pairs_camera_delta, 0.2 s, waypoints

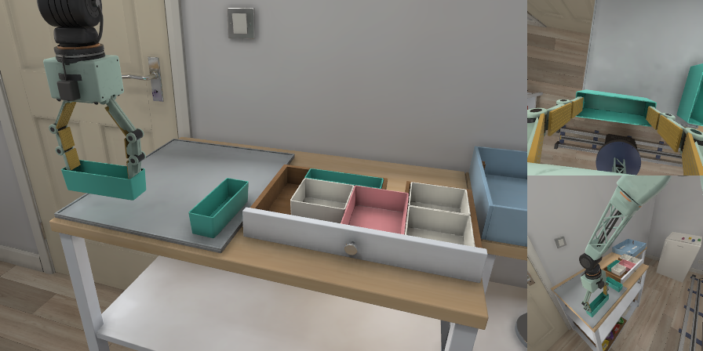R -353 -15 921, 1 90 43, 95 12 -28, 154. Base. Camera 493, -1 -90 -43

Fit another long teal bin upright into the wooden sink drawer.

position x=+32 y=-24 z=-18 rotation rx=-0.3 ry=+0.0 rz=+0.1 grip=+1 | base forward=+0 left=+0 turn_left=+0.0
